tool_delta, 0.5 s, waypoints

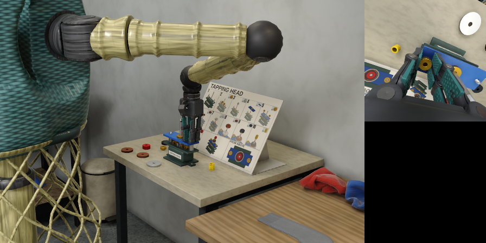R 39 590 1835, 0 100 0, -69 0 73, 22. Base. Camera 708, 0 28 96, 100 -1 0

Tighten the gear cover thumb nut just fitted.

R499500500500500619478
